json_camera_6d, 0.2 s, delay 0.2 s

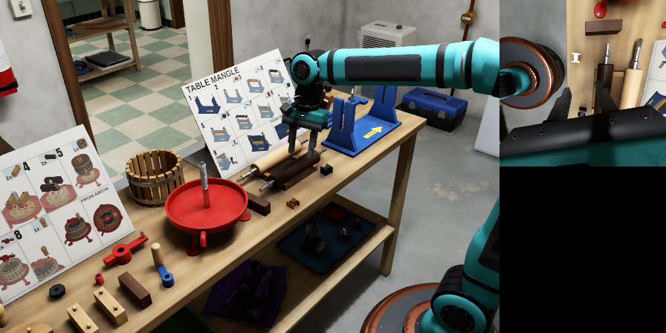R 138 -42 1191, -7 90 43, -86 -27 43, 45. Base. Camera 765, -4 -83 -55
{"arm": {"position": [0.138, -0.042, 1.191], "rotation": [-0.499, 0.342, -0.796, -0.864, -0.266, 0.427], "gripper": 0.045}, "base": [0.000, 0.000, 0.000]}

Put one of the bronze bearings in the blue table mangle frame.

{"arm": {"position": [0.133, 0.040, 1.191], "rotation": [-0.732, 0.212, -0.648, -0.672, -0.382, 0.634], "gripper": 0.045}, "base": [0.000, 0.000, 0.000]}
